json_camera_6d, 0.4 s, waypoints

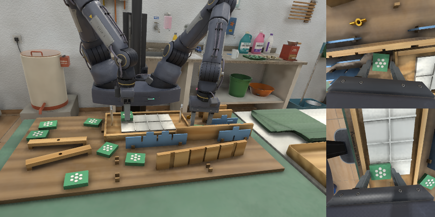R -149 19 829, -7 90 43, 22 44 -87, 59. L 151 69 826, -8 90 44, -100 -7 -3, 54. Base. Camera 452, 7 -90 -43
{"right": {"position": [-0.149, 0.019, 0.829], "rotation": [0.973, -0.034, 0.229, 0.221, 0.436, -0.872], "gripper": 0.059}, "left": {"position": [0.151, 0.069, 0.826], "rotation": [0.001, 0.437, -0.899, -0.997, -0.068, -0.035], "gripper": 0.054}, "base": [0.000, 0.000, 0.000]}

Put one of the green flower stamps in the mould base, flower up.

{"right": {"position": [-0.150, 0.025, 0.832], "rotation": [0.973, -0.034, 0.230, 0.221, 0.436, -0.872], "gripper": 0.074}, "left": {"position": [0.150, 0.077, 0.830], "rotation": [0.001, 0.431, -0.902, -0.997, -0.064, -0.032], "gripper": 0.014}, "base": [0.000, 0.000, 0.000]}
